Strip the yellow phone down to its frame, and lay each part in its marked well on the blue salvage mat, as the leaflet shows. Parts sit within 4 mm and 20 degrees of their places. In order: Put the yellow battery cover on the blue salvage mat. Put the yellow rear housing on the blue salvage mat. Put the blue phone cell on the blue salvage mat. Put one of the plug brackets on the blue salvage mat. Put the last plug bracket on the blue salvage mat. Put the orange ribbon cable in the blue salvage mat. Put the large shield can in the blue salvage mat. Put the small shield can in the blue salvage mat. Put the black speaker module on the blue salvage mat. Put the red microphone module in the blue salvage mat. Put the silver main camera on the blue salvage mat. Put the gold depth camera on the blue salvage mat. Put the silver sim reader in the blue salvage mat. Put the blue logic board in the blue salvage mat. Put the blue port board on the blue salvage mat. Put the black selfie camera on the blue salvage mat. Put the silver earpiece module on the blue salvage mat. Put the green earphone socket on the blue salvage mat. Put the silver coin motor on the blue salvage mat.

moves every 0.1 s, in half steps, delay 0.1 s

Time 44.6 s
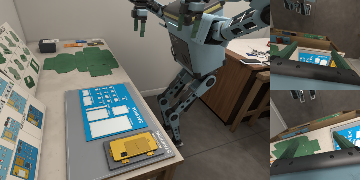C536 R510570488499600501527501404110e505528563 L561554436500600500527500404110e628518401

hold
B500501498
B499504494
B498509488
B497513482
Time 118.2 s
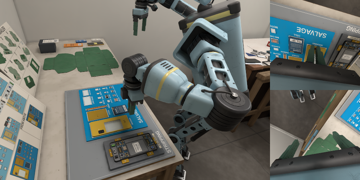C536 R512570492500600501457501410110e557528552 L501622376498600498535499406007e566576331

L441502584
L441504584
L441506584
L441506584
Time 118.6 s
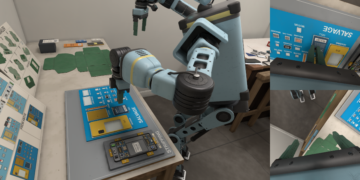C536 R512570492500600501457501410110e557528552 L488623394498600498535499406007e543567336

L441508584
L446510579
Re500500500 L449512573e431478560
L457512559
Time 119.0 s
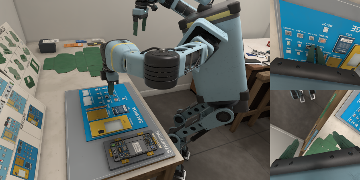C536 R512570492500600501457501410110e557528552 L477625410498600498535499406007e522556349

L466514547
L477514533
L486514520
L495510509
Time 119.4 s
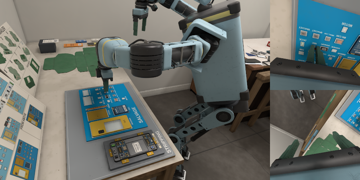C536 R512570492500600501457501410110e557528552 L469628421498600498535499406007e512554360

hold
hold
hold
L498508499
L498514499499500502500
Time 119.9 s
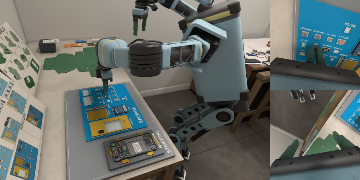C536 R512570492500600501457501410110e557528552 L469629422498600498535499406007e511554361

L498512499
L500504500
hold
hold
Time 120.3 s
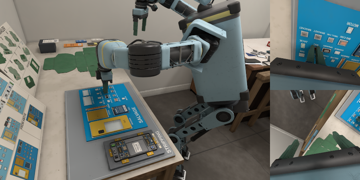C536 R512570492500600501457501410110e557528552 L468631422497600498535499406007e511555361

L500500500500500500510
L500500500500500500506
L500498500
L500488500
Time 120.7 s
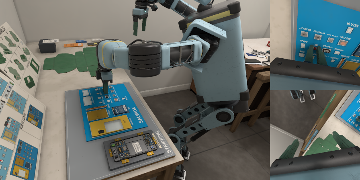C536 R512570492500600501457501410110e557528552 L468631422497600498535499406013e511555361

L502478497
L506474481
L511478460501500498503
L517482438
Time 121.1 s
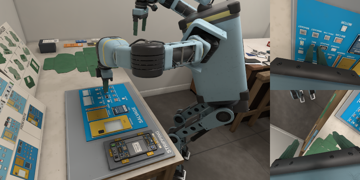C536 R512570492500600501457501410110e557528552 L469627419497600498534499406013e512554359

L521486422501500498500
L524488413501500498500
L527492407
L528494403499500497500
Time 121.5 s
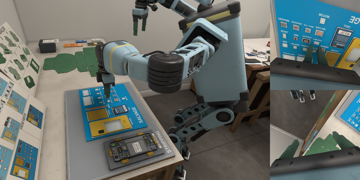C536 R512570492500600501457501410110e557528552 L474623402498600499535500406016e525558347

L528494403500500496500
L528496403e572534463
L528498403501500498500
L528498403
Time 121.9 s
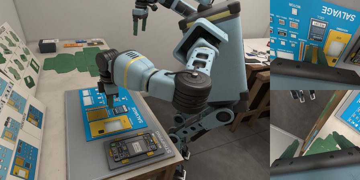C536 R512570492500600501457501410110e557528552 L481622380500600500535500406016e541566337

L525498404499500497500
L526500402
L526500402499500497500
L527502405e551514492
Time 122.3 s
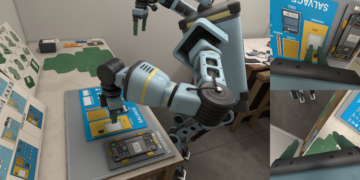C536 R512570492500600501457501410110e557528552 L486622361502600500535500406016e556573333

L527504405501500498500e542508494
L526506409
L521508418499498497500
L518508432
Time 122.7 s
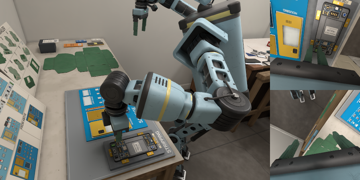C536 R512570492500600501457501410110e557528552 L492623340503600501534500406016e566576331

L516510444
L511512460
L507512476500500500500
L503508490
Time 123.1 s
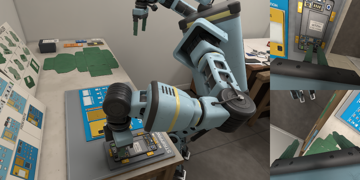C536 R512570492500600501457501410110e557528552 L496625327504600501535500406016e570577331

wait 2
L500500500
hold
L500506500
L501516498
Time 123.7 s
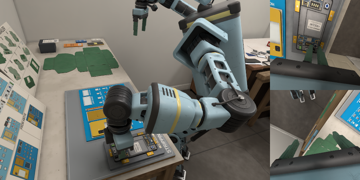C536 R512570492500600501457501410110e557528552 L496626327504600501535500406016e570577331

L501518498501502498500
hold
L497502501500500500500
L500502500500500500493
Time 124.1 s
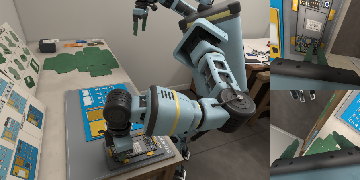C536 R512570492500600501457501410110e557528552 L496628326505600501534500406016e570577331

hold
L499502502
hold
hold
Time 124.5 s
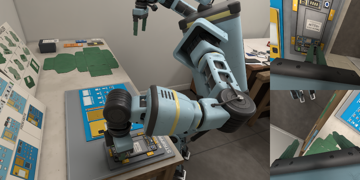C536 R512570492500600501457501410110e557528552 L496628326505600501534499406011e570577331

hold
L500490500
L498480503
L491476520
L483478541
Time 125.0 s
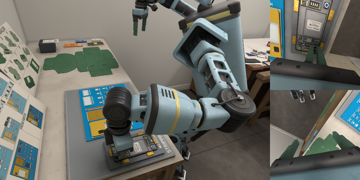C536 R512570492500600501457501410110e557528552 L496626327505600501535500406011e570577331

L475482560
L469488574
L465494586
L463496594
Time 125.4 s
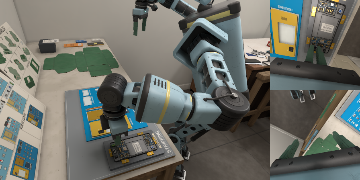C536 R512570492500600501457501410110e557528552 L491622339505600501534499406011e564575331

L462498596
L462500596
L462502596
L460502595
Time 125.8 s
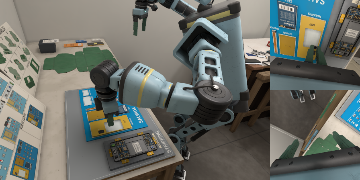C536 R512570492500600501457501410110e557528552 L482622360505600501534499406011e552571333

L462504596
L463504594
L463506594
L461508593500500500500
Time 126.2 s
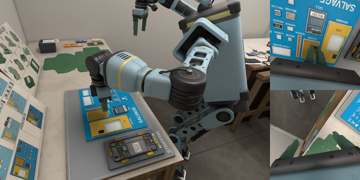C536 R512570492500600501457501410110e557528552 L474623380505600501534499406011e536564339

L464510588
Re500500500 L468512581e439480550
L473514568e452490544
L478514554
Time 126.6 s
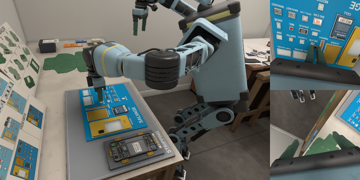C536 R512570492500600501457501410110e557528552 L467625398505600500534499406011e521556350

L484512537
L490514522
L494508510
L499502502
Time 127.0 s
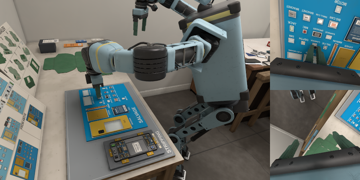C536 R512570492500600501457501410110e557528552 L462629409505600501534499406011e514555357

hold
L500500500499500502500
hold
hold
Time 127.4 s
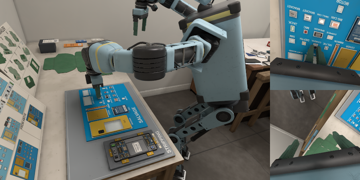C536 R512570492500600501457501410110e557528552 L462629409504600501534499406011e514555357

L503510499
L503518499
hold
L500504500
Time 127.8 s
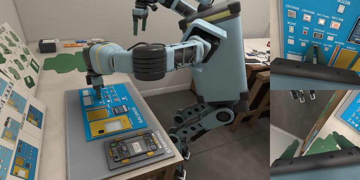C536 R512570492500600501457501410110e557528552 L462631409504600500534499406011e514556357

hold
hold
L500500500501500498506
hold
hold
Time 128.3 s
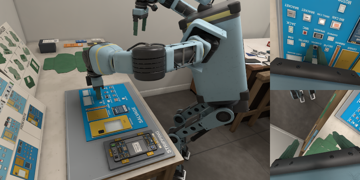C536 R512570492500600501457501410110e557528552 L462631409504600501534499406014e514556357

hold
L500498500
L500488500
L502478497500496500500
L507476483500484500500
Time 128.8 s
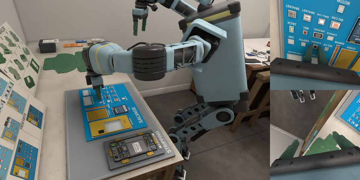C536 R512570492500600501457501410110e557528552 L462630409505600501534499406017e514555357

L515478465500472500496
L523482447500466500500
L531486433500462500500
L536488424500462500500
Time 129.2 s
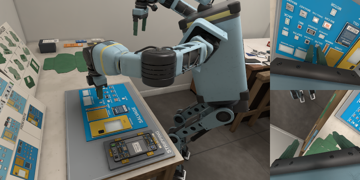C536 R512570492500600501457501410110e557528552 L466625400504600502554499416013e520556351

L539490419498462499500
L540494417498462499500
L539496416500462500500
L539496416500462500500
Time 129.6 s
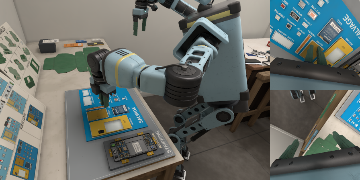C536 R512570492500600501457501410110e557528552 L474623385503600502574499432013e535563340

L539496416501462498500e570532473
L539498416501462498500e570526478
L540500417498462499500
L540500417498460499500
